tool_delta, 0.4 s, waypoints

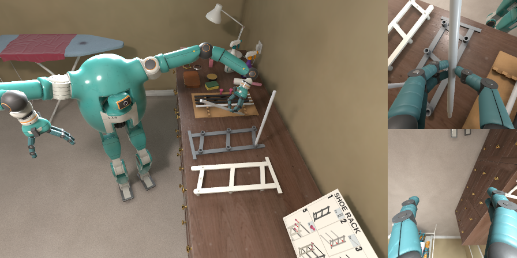R -534 753 598, 17 99 -3, 89 -14 44, 126, tips 0 -75 146, 12 74 147, -12 74 147. L 263 930 1066, -44 79 -43, -56 13 82, 8, tips 0 12 143, 12 -13 146, -12 -13 146. Base. Camera 1105, 3 72 69, 100 -4 0

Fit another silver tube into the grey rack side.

R500500500i500500500m500500500 L580439528527540482492t500466477i500532482m500531483 B500500500
